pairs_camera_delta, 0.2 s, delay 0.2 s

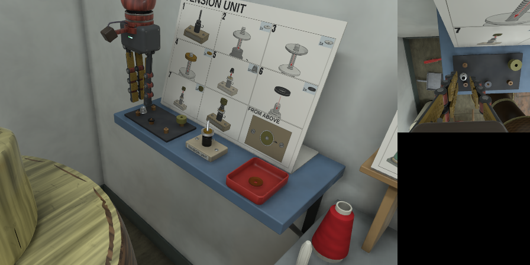R -142 -95 834, -5 86 51, 71 39 -59, 26. Base. Camera 409, 5 -86 -51

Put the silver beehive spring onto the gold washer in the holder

position x=-1 y=+3 z=+1 rotation rx=+0.5 ry=-0.2 rz=+0.3 | base forward=+0 left=+0 turn_left=+0.0
